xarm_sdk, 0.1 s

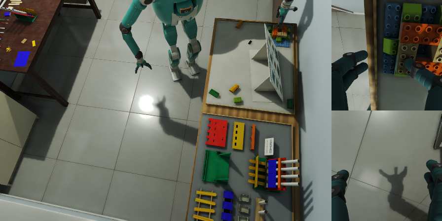R 71 -419 339, 0 -1 -100, 1 100 -1, 126, tips 0 -75 146, 12 74 147, -12 74 147. L 396 625 853, -6 5 -100, 87 -49 -7, 61, tips 0 38 145, 12 -39 146, -12 -40 147. Base. Camera 1446 -428 2304, -41 4 -91, 31 95 -10
right.set_servo_cartesian([71.1, -418.8, 338.9, -179.7, 0.0, 179.6])
right.set_gripper_position(850)
right.move_thumb(0.0, -74.9, 145.6)
right.move_index(11.5, 73.7, 146.7)
right.move_middle(-11.5, 73.7, 146.7)
left.set_servo_cartesian([395.9, 625.4, 853.2, -175.9, -0.8, 60.7])
left.set_gripper_position(413)
left.move_thumb(0.0, 38.5, 144.7)
left.move_index(11.5, -39.4, 146.4)
left.move_middle(-11.5, -40.5, 146.9)
base.move(0.0, 0.0, 0.0)

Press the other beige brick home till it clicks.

right.set_servo_cartesian([71.9, -418.1, 339.6, -179.6, 0.0, 179.6])
right.move_index(11.5, 73.6, 146.8)
right.move_middle(-11.5, 73.6, 146.8)
left.set_servo_cartesian([396.1, 626.4, 832.2, -174.6, -0.5, 60.6])
left.set_gripper_position(433)
left.move_thumb(0.0, 40.9, 145.9)
left.move_index(11.5, -40.2, 146.3)
left.move_middle(-11.5, -40.3, 147.0)
